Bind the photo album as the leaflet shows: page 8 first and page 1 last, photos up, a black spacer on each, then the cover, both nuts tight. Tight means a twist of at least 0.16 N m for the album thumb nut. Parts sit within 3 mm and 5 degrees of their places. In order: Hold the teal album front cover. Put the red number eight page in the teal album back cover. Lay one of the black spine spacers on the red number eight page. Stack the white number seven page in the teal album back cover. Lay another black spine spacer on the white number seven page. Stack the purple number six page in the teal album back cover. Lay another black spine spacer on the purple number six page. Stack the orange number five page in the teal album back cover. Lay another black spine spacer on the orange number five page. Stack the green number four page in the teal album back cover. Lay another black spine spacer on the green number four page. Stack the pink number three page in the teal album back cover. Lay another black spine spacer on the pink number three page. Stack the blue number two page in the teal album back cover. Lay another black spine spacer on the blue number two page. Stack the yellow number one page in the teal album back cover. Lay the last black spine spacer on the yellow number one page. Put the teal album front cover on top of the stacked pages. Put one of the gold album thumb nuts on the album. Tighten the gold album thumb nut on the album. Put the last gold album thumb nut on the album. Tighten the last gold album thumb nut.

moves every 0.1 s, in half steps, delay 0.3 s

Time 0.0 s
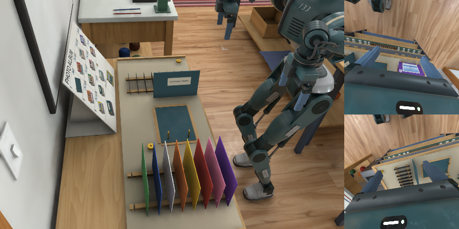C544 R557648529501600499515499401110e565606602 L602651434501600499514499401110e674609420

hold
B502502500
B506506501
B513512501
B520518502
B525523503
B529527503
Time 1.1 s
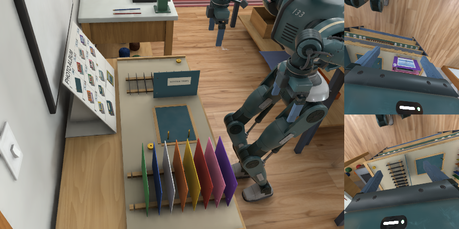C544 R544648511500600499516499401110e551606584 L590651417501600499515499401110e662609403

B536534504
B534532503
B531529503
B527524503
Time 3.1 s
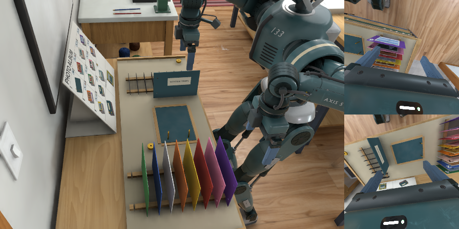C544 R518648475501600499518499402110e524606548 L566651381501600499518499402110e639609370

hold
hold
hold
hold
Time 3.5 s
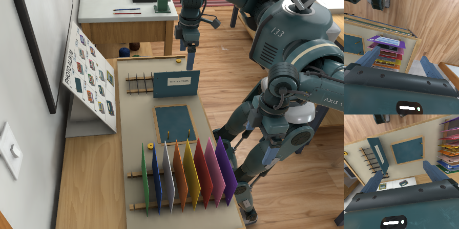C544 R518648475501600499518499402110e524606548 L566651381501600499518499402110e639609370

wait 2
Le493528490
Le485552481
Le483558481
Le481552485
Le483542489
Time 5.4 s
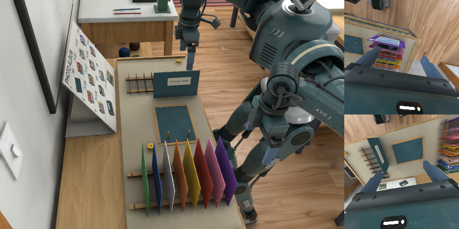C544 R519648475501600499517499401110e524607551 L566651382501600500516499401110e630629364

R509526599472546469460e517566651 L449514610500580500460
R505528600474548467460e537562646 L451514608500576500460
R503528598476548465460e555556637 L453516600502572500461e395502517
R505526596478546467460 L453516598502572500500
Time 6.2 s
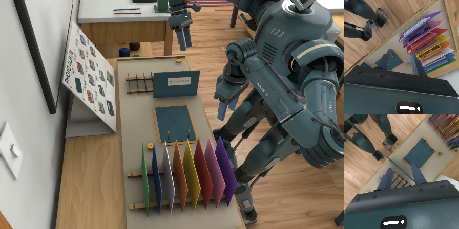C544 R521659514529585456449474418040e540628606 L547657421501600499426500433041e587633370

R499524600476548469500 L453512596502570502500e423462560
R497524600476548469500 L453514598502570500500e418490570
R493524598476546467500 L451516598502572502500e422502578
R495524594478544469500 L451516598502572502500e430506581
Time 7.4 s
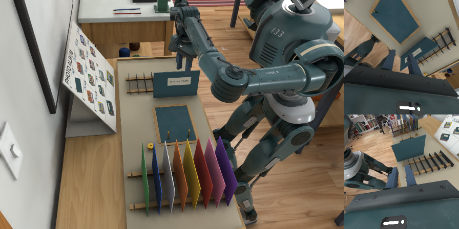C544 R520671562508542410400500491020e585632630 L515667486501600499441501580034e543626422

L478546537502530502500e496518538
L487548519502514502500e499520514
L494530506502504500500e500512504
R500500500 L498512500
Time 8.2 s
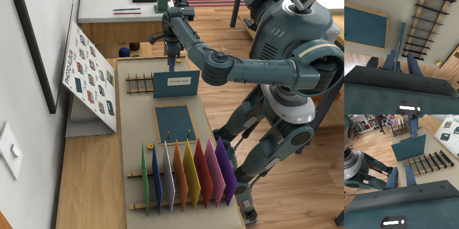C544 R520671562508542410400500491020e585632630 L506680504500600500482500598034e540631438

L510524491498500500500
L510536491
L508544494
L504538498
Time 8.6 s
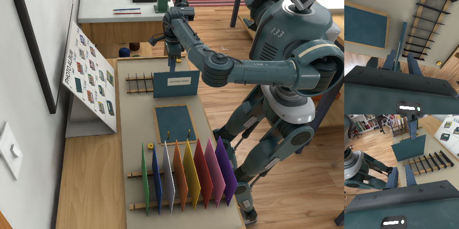C544 R520671562508542410400500491020e585632630 L507683503500600500482500598034e540633437

L500522500
L500510500
hold
hold
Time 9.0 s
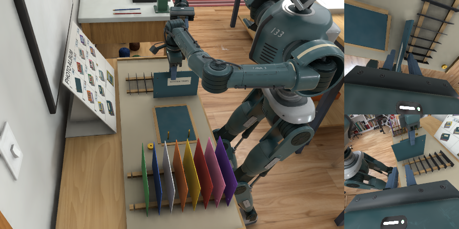C544 R520671562508542410400500491020e585632630 L508690503500600499482501598034e540637436

L500500500500500500467
hold
hold
hold
hold
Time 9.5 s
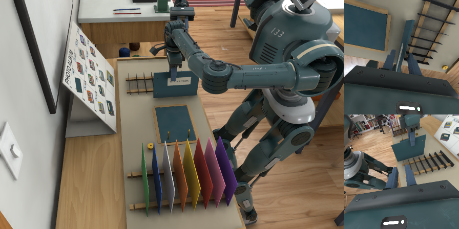C544 R520671562508542410400500491020e585632630 L508691503500600499482501598025e540637436

hold
hold
hold
L500478500
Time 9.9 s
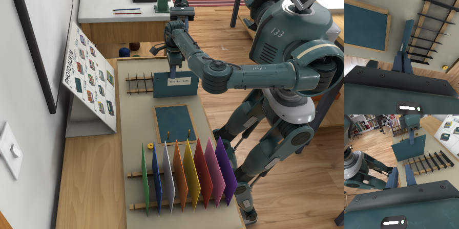C544 R520671562508542410400500491020e585632630 L508691503500600499482501598004e540637436

L500454498
L501432488498500502500
L503422476
L506426452498502504500e506458456
L510436426496504508500e513458431
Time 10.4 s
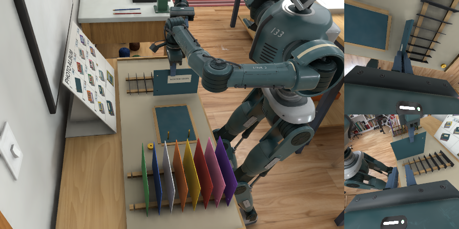C544 R520671562508542410400500491020e585632630 L508684502500600499482501598004e540633435

L513444403496504510500
L515452389493504512500
L516454383491504512500
L514454383491504512500e549472404
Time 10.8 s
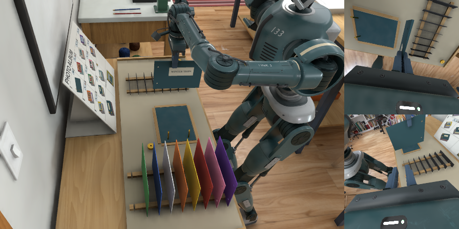C544 R520671562508542410400500491020e585632630 L510668489495600497484502599004e543624420

L514454381493504512500e563456405
L516454381493504512500e571460409
L516454385493504512500e570482419
L514454383491504512500e574494424
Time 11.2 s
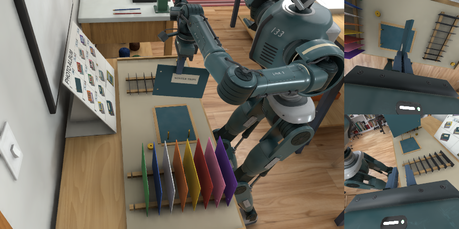C544 R520671562508542410400500491020e585632630 L513658463485599492487506599004e554617398

L514452383491504512500e577496432
L514452383491502512500e581498438
L514454385493502514500e583500446
L513458393493504512500
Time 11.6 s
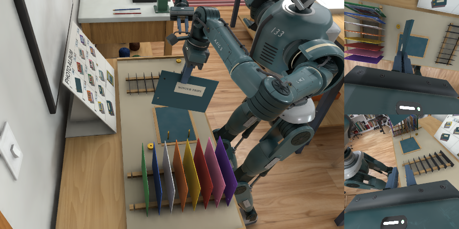C544 R520671562508542410400500491020e585632630 L517648437476596488489510599004e571615381

L510464414494504510500
L507474438496502506500
L504484464498500504500
L501494486
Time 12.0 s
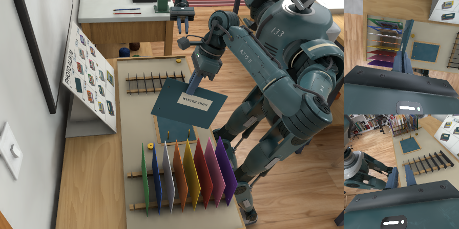C544 R520671562508542410400500491020e585632630 L520638413467593484491513599004e587616371

hold
hold
L500500500
hold
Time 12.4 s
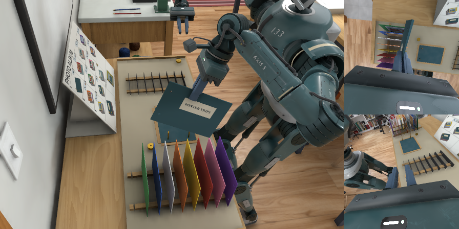C544 R520671562508542410400500491020e585632630 L521635407464592483491514599004e591617370

hold
B500501500
B500506502
B500512505
B501519507
B502525508
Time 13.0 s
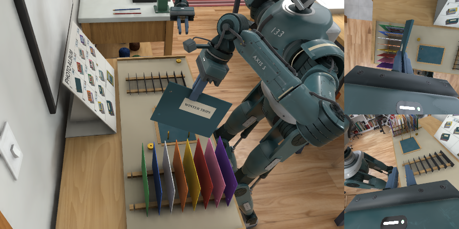C544 R520671561509542410400500490020e585632629 L521635406465592483491515598004e591617369

B502529509
B501532511
B501533511
B502533511
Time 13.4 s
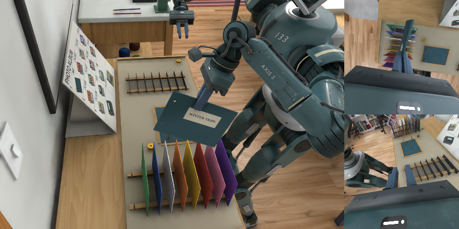C544 R519671549511542410401500488020e583632618 L525635393465592482488515598004e595617358

B502532511
B501530510
B501526509
B501521508
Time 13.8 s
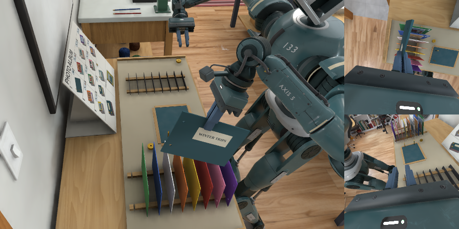C544 R520671530514542410401500484020e581632602 L531635375466592481485514598004e602617343

B501515505
B501509503
hold
L500498502
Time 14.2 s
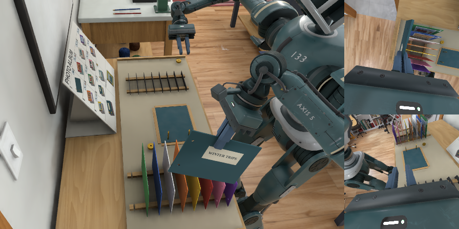C544 R521671518516542411402500482020e580632592 L535635363466592480483514597004e607617333

hold
hold
hold
R502502472 L502526502
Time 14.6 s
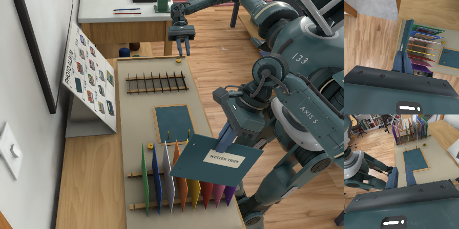C544 R520671518516542411402500482020e580632591 L535635363466592480482515597004e608617332

R502504442 L501558504
R504506410 L501590504
R506508386 L501608504
R507508376 L503598505
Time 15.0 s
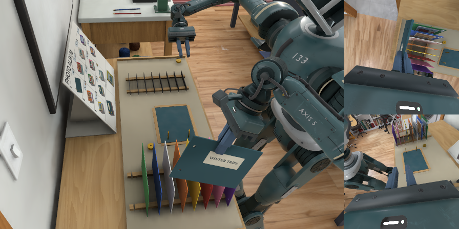C544 R521671511516542411402500482020e578632590 L536642363466592480482515597004e609619331

R507508376 L503572505
R505508376 L501540504
R505508374e418518450 L500516502
R505508376e415512440
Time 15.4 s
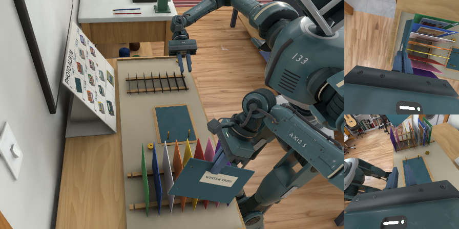C544 R522673485517542411402500482020e564636585 L536662364466592480482515597004e612627329

R507510378e415510428
R508516386e423510425
R506524396e432508422
R508538410
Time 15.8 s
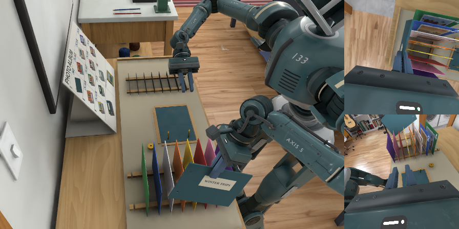C544 R523675457517542411402500482020e545639572 L536664364466592480482515597004e612627329

R509548422
R509556435
R510558443
R508548457
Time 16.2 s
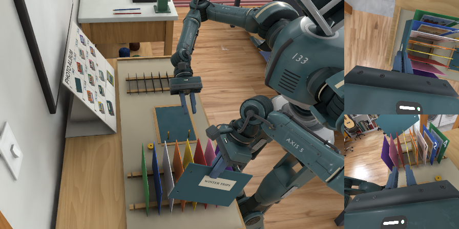C544 R524683436517542411402500482020e533643556 L536664364466592480482515597004e612627329

R506532471
R504516484
hold
hold
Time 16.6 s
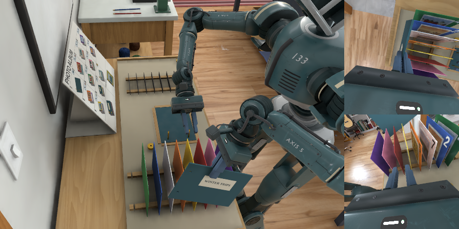C544 R526693426516542411402500482020e529648545 L536664364466592480482515597004e612627329

hold
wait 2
R504504486
R510510469500500502500
R516514454
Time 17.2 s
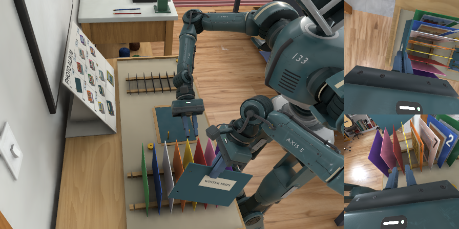C544 R526694425516542411402500482020e529648545 L536664364466592480482515597004e612627329

R517518448502502502500
R512516455
R506512471
R502508486
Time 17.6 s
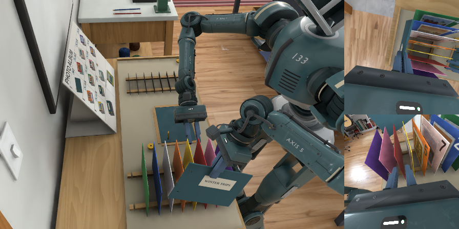C544 R529697416515543411402499483020e525648535 L536664364466592480482515597004e612627329

hold
R500500500
R500500500500500500480
hold
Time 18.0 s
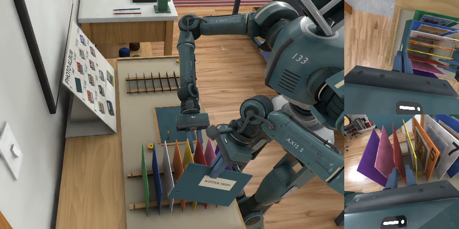C544 R530699412515543411401499483020e524648530 L536664364466592480482515597004e612627329

hold
hold
hold
hold
hold
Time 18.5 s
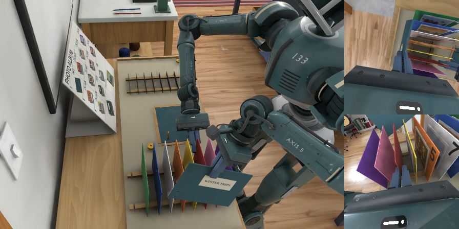C544 R530699412515543411401499483002e524648530 L536664364466592480482515597004e612627329

hold
R499484504
R496464512
R493444533
R488434557
R485436583
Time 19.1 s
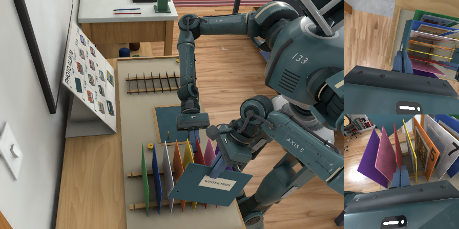C544 R530696413515543411401499483001e524644531 L536664364466592480482515597004e612627329

R482448601
R479466610
R478482616498500498500e567514602
R478494616501500494500
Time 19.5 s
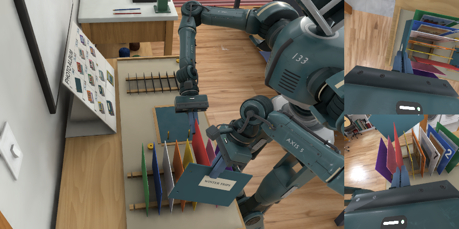C544 R527683428515543411401499483001e529638550 L536664364466592480482515597004e612627329

R479500608501500490500
R479506592505502478500
R482508572511504467500
R483510552514506456500
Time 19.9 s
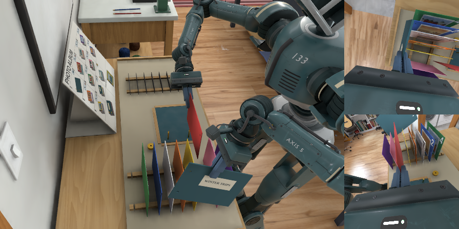C544 R523679453515543411401501483001e544640570 L536664364466592480482515597004e612627329

R482512540517506446500
R481512534520508442500
R480512532520508442500e478492481
R480514530518508442500
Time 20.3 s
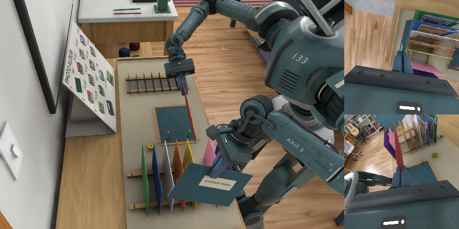C544 R519681468525545414405530488001e547639573 L536664364466592480482515597004e612627329

R478512529518508442500
R476514529520508442500
R474514529520508442500
R472516528518508442500
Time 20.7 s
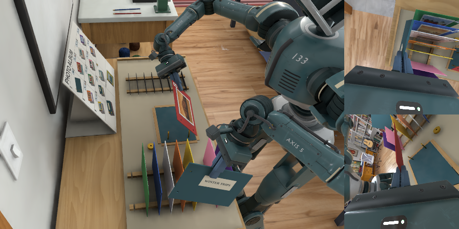C544 R515684475540542418428570501001e543639569 L536664364466592480482515597004e612628329

R472518528518508444500
R474520525517508448500
R479520521514506457500
R486522514510504471500
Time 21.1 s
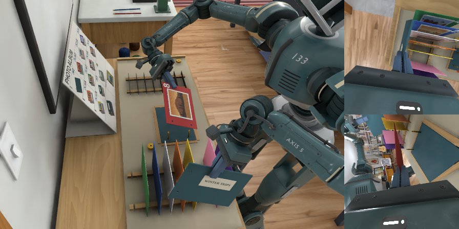C544 R509687481552532421466593516001e537642562 L536664364466592480482515597004e612628329

R493522505504502486500e489510480
R498516502501500496500
hold
R500502500
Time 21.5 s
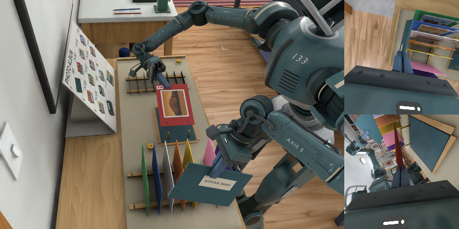C544 R505692486557524421495597525001e534646556 L536664364466592480482515597004e612628329

hold
hold
hold
hold
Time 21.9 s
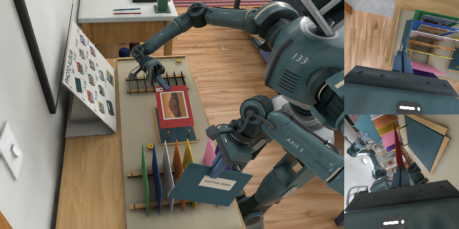C544 R504693486557523422495597525001e533646555 L536664364466592480482515597004e612628329

R503500492
R508502485
R511506477
R511510475498502502500
R508512483
R503514494500500500500
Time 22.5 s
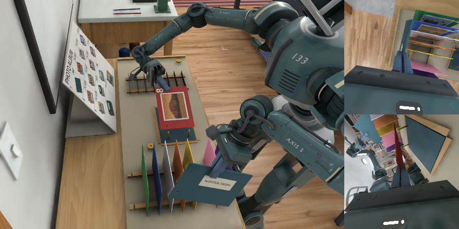C544 R505693483557523422495597525001e533646555 L536664364466592480482515597004e612628329

R500516498
R500514500
R500508500
R500504500
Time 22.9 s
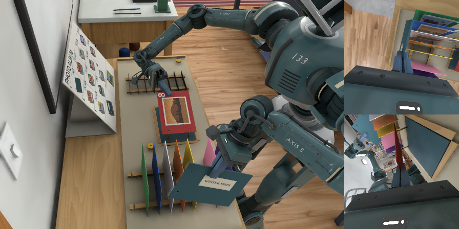C544 R507696480557523421495597525001e533648554 L536664364466592480482515597004e612628329

hold
hold
hold
hold
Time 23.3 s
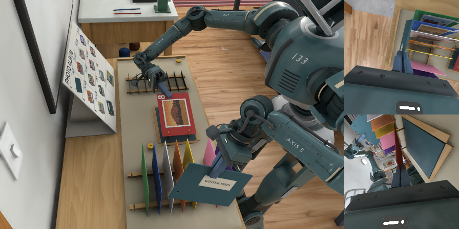C544 R507698480557523421495597525001e533649554 L536664364466592480482515597004e612628329

hold
R500504500
R500512500502500500500
R500518498506500501500
R503520496506500501500
R503518496506500501500
R500514498504500503540
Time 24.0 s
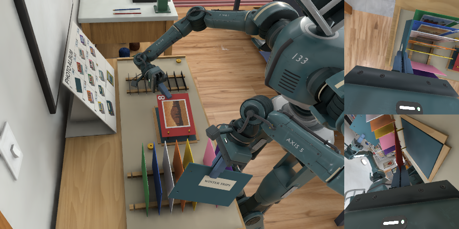C544 R507700480557525421494596526001e533649553 L536664364466592480482515597004e612628329

R500506498502500502540
R500502500500500500540
R500500500500500500540
R500500500500500500540
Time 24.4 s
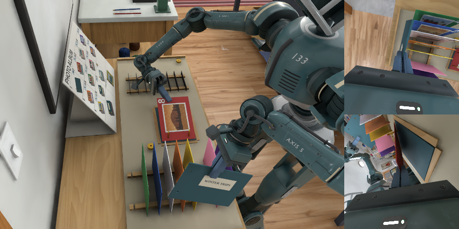C544 R507703480556528422493595530005e532650552 L536664364466592480482515597004e612628329

R500498500500500500540
R500500500500500500540
R500500500500500500536
hold
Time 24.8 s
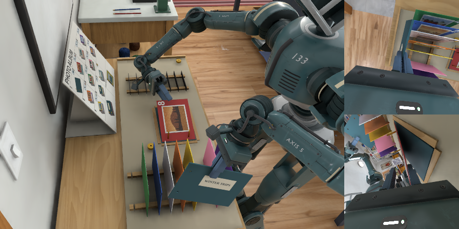C544 R507703479557528422493595530041e532650552 L536664364466592480482515597004e612628329

hold
hold
hold
R500498502
